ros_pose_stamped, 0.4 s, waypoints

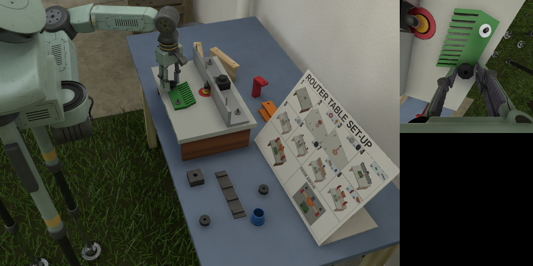R 576 204 166, 0 0 -100, -90 -43 0, 41. Base. Camera 344 -894 1030, 21 67 -71, 96 -29 1
pose: {position: {x: 0.5757, y: 0.2039, z: 0.1658}, orientation: {x: 0.845, y: -0.535, z: -0.001, w: 0.000}}
gripper: {position: 0.0412}
base: {forward: 0.0000, left: 0.0000, turn_left: 0.000}

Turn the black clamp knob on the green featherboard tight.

pose: {position: {x: 0.5754, y: 0.2041, z: 0.1661}, orientation: {x: 0.994, y: -0.108, z: 0.000, w: 0.000}}
base: {forward: 0.0002, left: 0.0002, turn_left: 0.000}
